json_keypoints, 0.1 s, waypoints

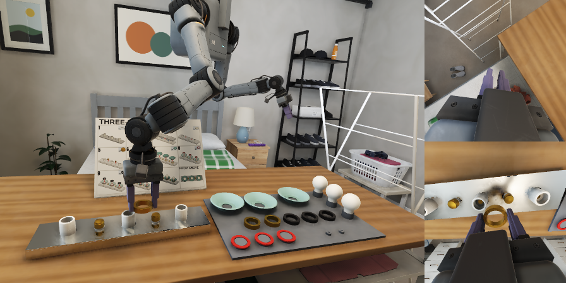R 175 -662 102, 0 0 -100, 67 74 0, 51. L 438 301 271, 47 13 -87, -4 -98 -17, 14. Base. Camera 558 -1138 446, -37 90 -26, 92 40 8
{"right": {"points": [175.3, -663.0, 222.1, 150.9, -688.7, 102.0, 198.7, -636.1, 102.1]}, "left": {"points": [380.6, 286.0, 375.4, 436.8, 284.5, 268.1, 438.3, 318.0, 273.8]}, "base": [0.0, 0.0, 0.000]}

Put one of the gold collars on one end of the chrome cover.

{"right": {"points": [127.1, -697.4, 224.1, 112.7, -727.1, 104.2, 141.5, -668.6, 104.0]}, "left": {"points": [380.6, 286.3, 375.0, 436.8, 284.8, 267.7, 438.3, 318.3, 273.4]}, "base": [0.0, 0.1, 0.000]}
